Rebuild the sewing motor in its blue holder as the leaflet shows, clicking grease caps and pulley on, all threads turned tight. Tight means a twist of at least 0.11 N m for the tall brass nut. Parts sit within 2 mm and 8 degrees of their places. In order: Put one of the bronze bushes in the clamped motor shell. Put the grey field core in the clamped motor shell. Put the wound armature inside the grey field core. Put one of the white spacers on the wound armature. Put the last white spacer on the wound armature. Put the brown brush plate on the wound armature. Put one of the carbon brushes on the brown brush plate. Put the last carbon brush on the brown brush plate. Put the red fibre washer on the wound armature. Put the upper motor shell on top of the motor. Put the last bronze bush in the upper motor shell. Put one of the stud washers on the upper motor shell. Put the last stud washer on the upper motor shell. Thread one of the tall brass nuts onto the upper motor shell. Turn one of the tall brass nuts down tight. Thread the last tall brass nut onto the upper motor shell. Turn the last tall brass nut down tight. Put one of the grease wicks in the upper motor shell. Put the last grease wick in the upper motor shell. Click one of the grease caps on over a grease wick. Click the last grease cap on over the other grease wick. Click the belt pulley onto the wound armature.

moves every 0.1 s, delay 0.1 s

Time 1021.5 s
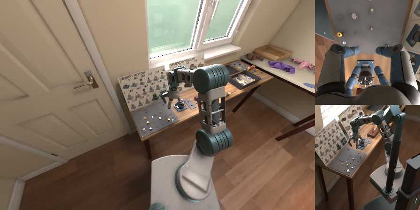C550 R522661393500600501530499595068t500456657i544500657m500544657r456500658e544558335 E499550

Rt500468504i554500497m500532504r450500499
Rt500459500i569500483m500537501r435500486
Rt500470497i552500482m500536496r444500478
Rt500482496i529500485
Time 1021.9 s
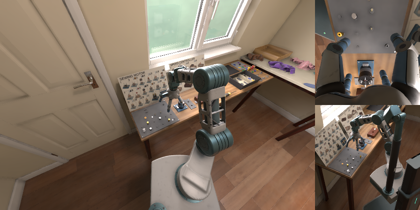C550 R522661393500600501530500595149t500414660i609500649m500582661r392500650e544558335 E499550

Ri514500490r484500488
Ri508500494
hold
R500498500t500511500i502500498m500488500
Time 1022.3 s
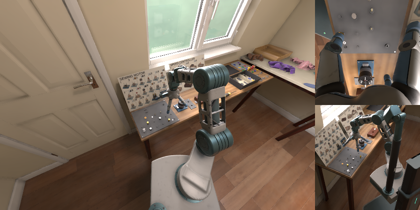C550 R522661393500600501530500595160t500407658i623500639m500593658r377500639e544558335 E499550

R499494500m500488500
R496490498t500510499m500489499
R492488497t500510499m500490499
R487489495t500511500m500489500
